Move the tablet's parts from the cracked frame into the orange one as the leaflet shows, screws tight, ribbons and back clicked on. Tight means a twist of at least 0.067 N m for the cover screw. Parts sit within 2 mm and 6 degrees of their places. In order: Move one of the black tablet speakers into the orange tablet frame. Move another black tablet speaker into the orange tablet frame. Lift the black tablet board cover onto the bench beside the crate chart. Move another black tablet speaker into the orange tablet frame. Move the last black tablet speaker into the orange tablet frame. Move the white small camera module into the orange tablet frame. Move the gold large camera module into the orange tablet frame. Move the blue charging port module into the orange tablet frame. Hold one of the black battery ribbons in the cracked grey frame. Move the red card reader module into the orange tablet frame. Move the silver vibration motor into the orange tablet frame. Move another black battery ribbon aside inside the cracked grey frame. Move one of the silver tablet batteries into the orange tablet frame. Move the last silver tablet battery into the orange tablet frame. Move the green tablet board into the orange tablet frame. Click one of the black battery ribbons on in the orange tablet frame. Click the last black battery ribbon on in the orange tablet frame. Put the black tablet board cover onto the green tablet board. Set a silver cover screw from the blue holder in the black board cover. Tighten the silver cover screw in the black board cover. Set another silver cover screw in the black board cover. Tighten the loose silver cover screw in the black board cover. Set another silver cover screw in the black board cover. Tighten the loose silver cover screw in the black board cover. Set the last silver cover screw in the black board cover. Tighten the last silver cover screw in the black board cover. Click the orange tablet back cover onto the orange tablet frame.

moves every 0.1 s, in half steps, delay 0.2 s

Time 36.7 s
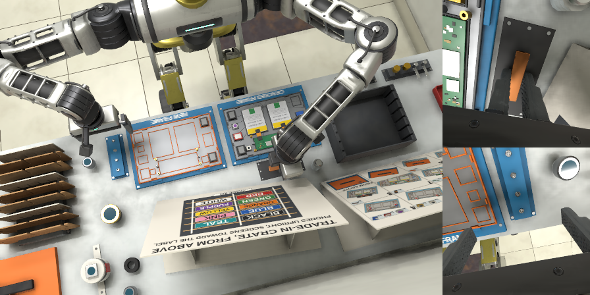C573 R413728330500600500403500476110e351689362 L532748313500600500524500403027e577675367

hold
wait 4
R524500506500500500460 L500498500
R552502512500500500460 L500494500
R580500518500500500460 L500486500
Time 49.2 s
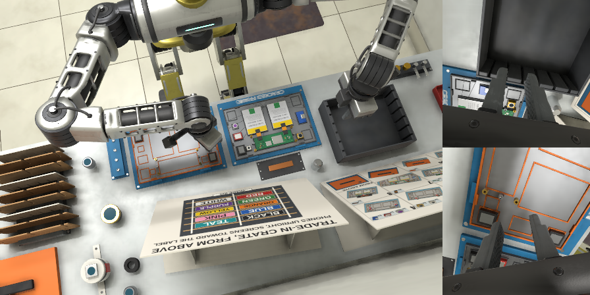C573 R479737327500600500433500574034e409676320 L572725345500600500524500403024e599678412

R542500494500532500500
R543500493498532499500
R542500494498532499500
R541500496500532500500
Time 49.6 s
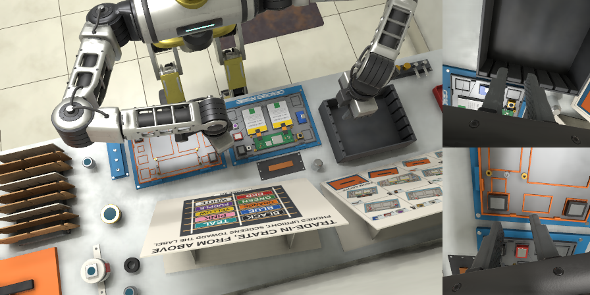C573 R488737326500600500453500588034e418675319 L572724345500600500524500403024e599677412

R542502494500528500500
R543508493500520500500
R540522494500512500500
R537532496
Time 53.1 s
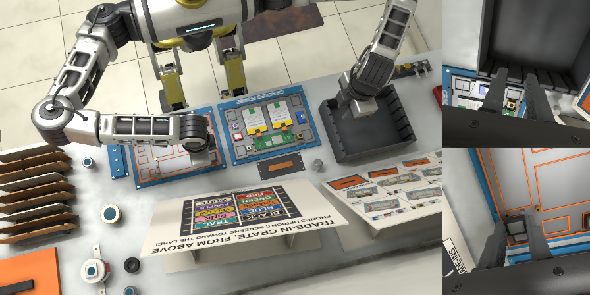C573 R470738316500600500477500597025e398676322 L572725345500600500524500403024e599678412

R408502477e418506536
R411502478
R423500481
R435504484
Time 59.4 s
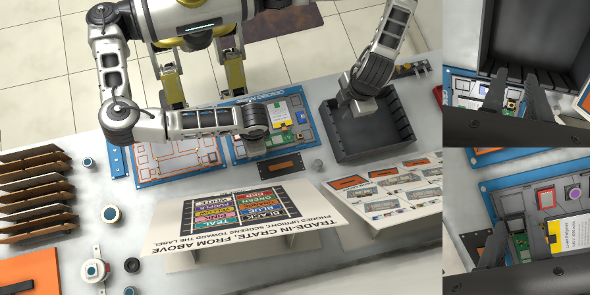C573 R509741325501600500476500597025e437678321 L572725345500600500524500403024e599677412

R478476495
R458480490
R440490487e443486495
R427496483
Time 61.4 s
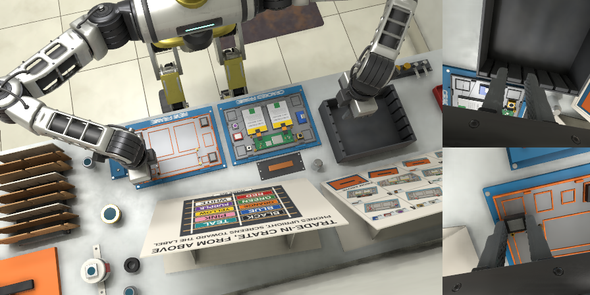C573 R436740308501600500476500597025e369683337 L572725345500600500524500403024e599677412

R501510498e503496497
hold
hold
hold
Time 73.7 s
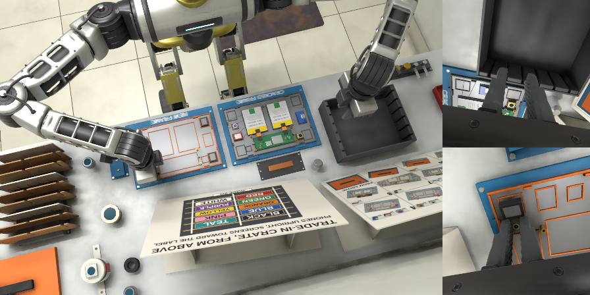C573 R441743309500600500476501597011e373683333 L572725345500600500524500403024e599677412

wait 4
R498504499
hold
hold
R496504498
hold
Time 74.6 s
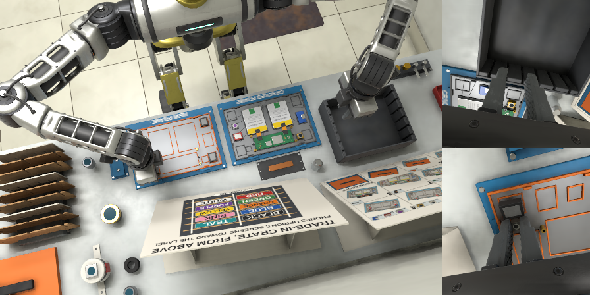C573 R441743309500600500476500597011e373683334 L572725345500600500524500403024e599677412

hold
hold
R498506499
hold
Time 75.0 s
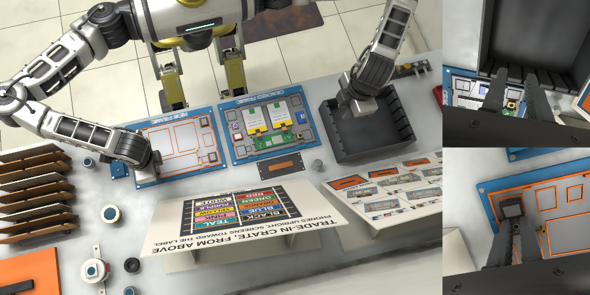C573 R441743309500600500476500597011e373683334 L572725345500600500524500403024e599677412

hold
hold
hold
hold
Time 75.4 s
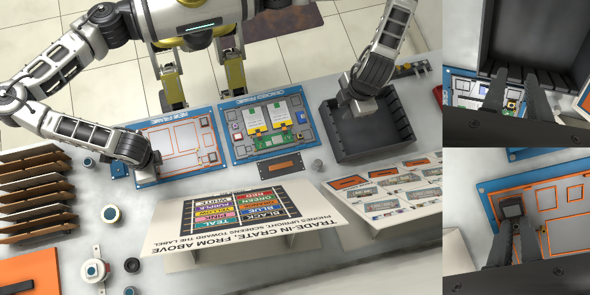C573 R441743309500600500476500597011e373683334 L572725345500600500524500403024e599677412

R496504498
R496502498
R498500499e502492501
R500498500
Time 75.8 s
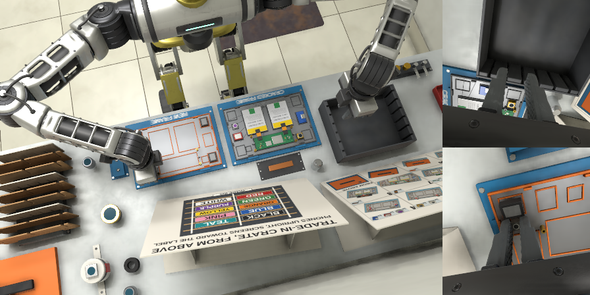C573 R441743309500600500476500597011e373683334 L572725345500600500524500403024e599677412

R502494501499500506500
R502490501497500512500
R502492501495500515500
R500496500495500515500
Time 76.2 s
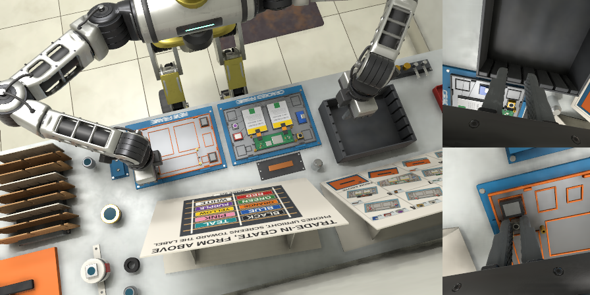C573 R441742309497600499476500597011e375681333 L572724345500600500524500403024e599677412

R500500500498500510500
R500504500500500504500
R500506500
R500506500
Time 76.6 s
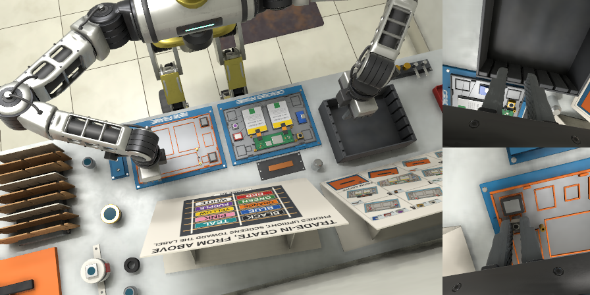C573 R441742309489599497476500597011e378679330 L572725345500600500524500403024e599677412

hold
hold
hold
R500502500
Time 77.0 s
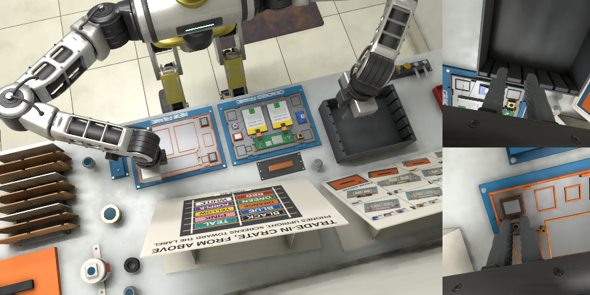C573 R441743309488599497476500597011e379680330 L572725345500600500524500403024e599677412

R500504500
R500506500
hold
R500504500
hold
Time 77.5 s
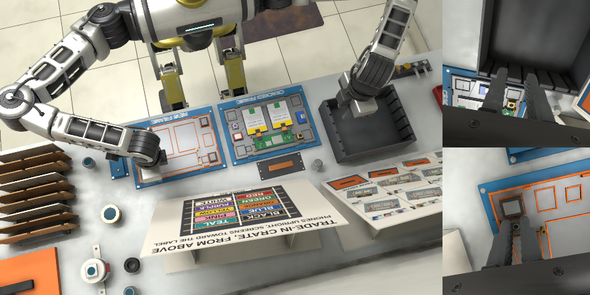C573 R441744309488599497476500597011e379680330 L572725345500600500524500403024e599677412

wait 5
R500502500500500500505
hold
hold
hold
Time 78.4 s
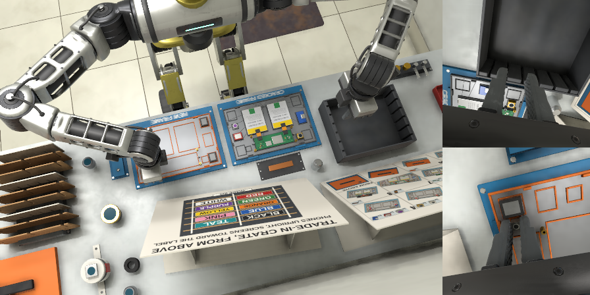C573 R441744309488599497476500597016e379680330 L572725345500600500524500403024e599677412

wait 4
R501494498 L484508493500500500503
R501486498 L463518486
R496474498 L444526478500500500495
R491466500 L433530475
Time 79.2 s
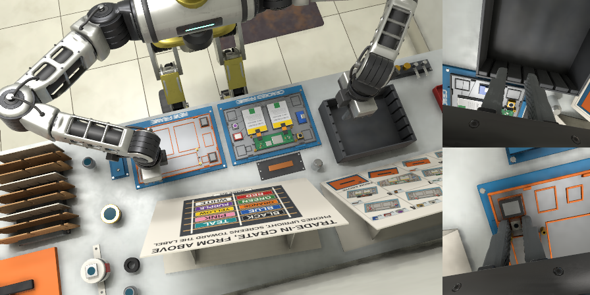C573 R441743309488599497476500597016e379680330 L569726344500600500524500403027e599676409

R477462503 L431532474
R463460505 L437530474
R451464507502500496500 L445528480e480486452
R444472508501500492500 L453526483500500500500
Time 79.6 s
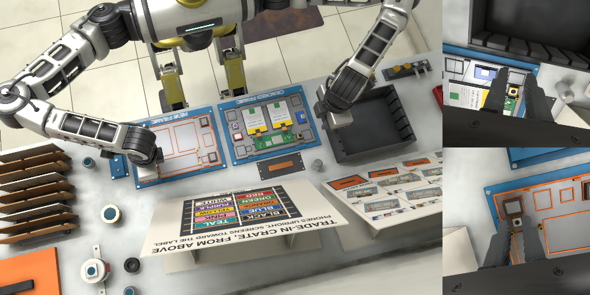C573 R438736309488599497476500597016e374678334 L556732339500600500524500403022e595674397

R433480512502500490500 L463524486
R423482512504500491500 L474522489
R416486511503500493500 L487518494
R418492512501500492500 L496516498
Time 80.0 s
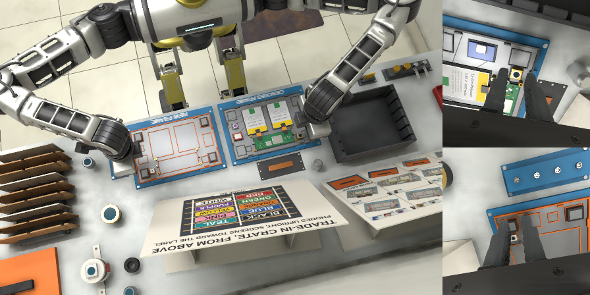C573 R425730311494600498476500597016e361681346 L546738335500600500524500403022e592673389

R434496510501500494500 L500512500
R453500508502500496500 L503508499
R474500504 L503504499
hold
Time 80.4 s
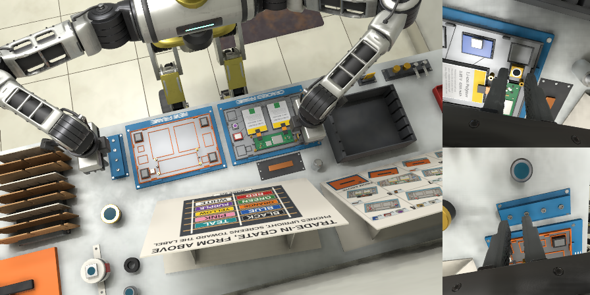C573 R409728313500600499476501597016e353687358 L545741335500600500524500403022e592674388

hold
hold
L500502500
L499506502
L499510502
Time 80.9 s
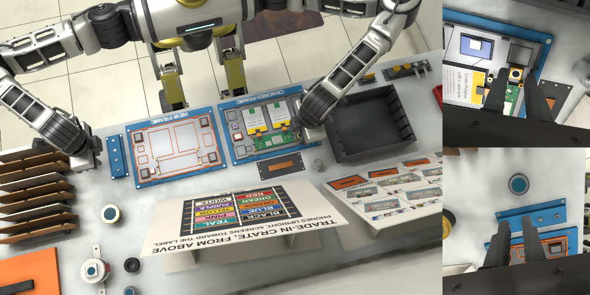C573 R407728314500600500476500597016e352687359 L546741334500600500524500403022e592674388

L499510502
L498510499
L498508499
L500506500
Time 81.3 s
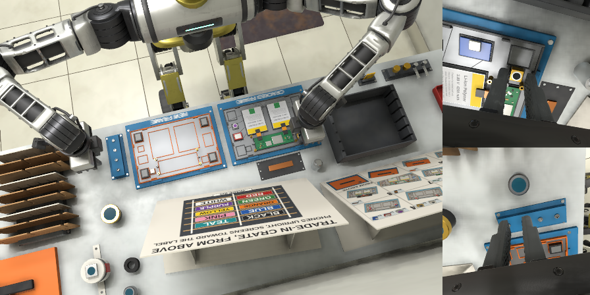C573 R407728314500600500476500597016e352687359 L545743335500600500524500403022e592674388

hold
hold
hold
hold
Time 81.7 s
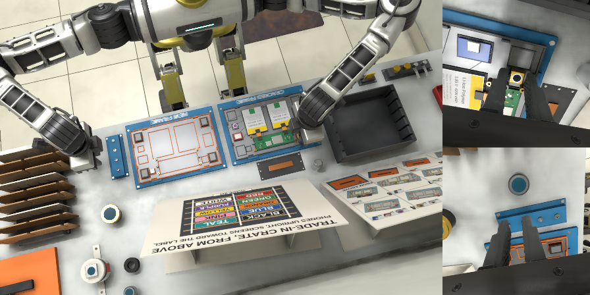C573 R407728314500600500476500597016e352687359 L545744335500600500524500403022e592675388

L500500500500500500490
hold
hold
hold
hold
L500500500500500500496
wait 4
L498496499
L497490501
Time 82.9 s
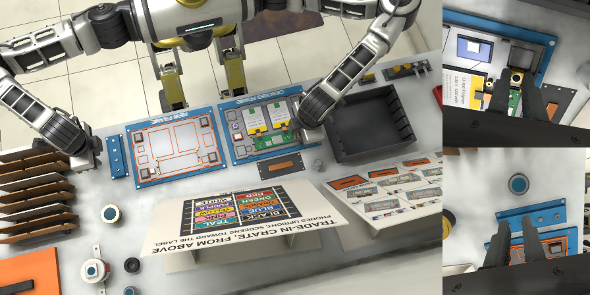C573 R407728314500600500476500597016e352687359 L545744335500600500524500403015e592675388

L494480499
L486474496
L470474493
L454478491
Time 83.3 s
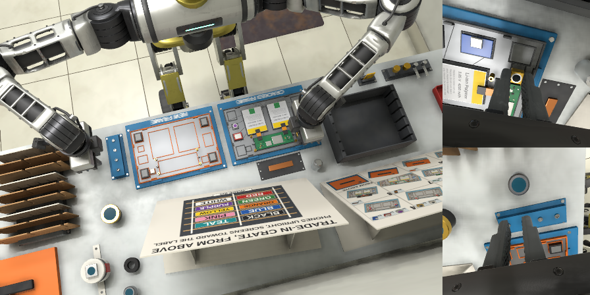C573 R407728314500600500476500597016e352687359 L544740334500600500524500403015e591673387

L440488487
L432496481e461480450
L423498481
L415496480
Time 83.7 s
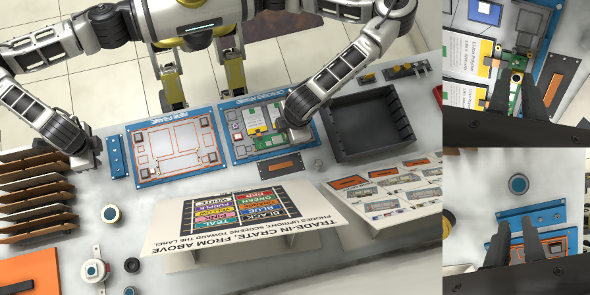C573 R407728314500600500476500597016e352687359 L532737332500600500524500403015e585670379

L407498478
L402500474
L401500476e423490442
L403498477
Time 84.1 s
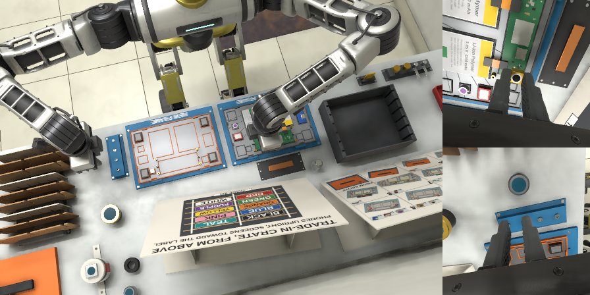C573 R407728314500600500476500597016e352687359 L512737327501600500524500403015e571667365

L405498478
L409500477
L421500480
L433502483
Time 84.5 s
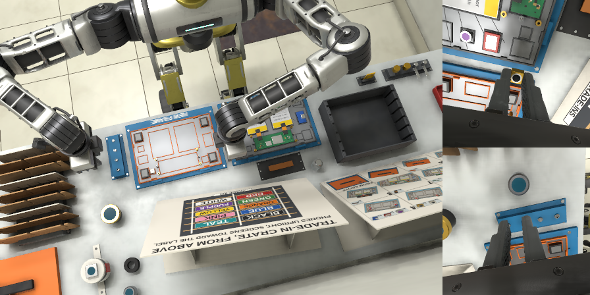C573 R407728314500600500476500597016e352687359 L492737322501600500524500403015e554667355

L443508486
L451514487
L471518492
L486518496
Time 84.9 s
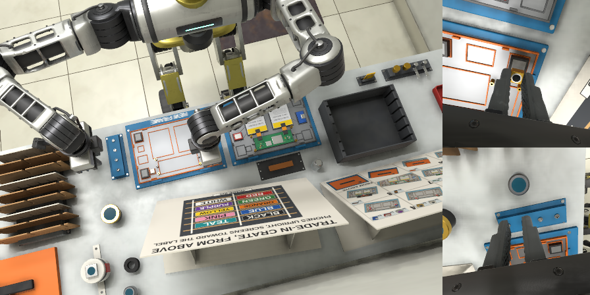C573 R407728314500600500476500597016e352687359 L478739318500600500524500403015e542669350

L496514498
L500510500
hold
hold
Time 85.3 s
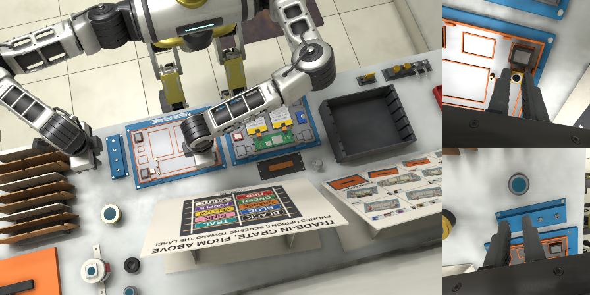C573 R407728314500600500476500597016e352687359 L477741318500600500524500403015e540671349

hold
L501502498
L502504496
L501506498
L501506498
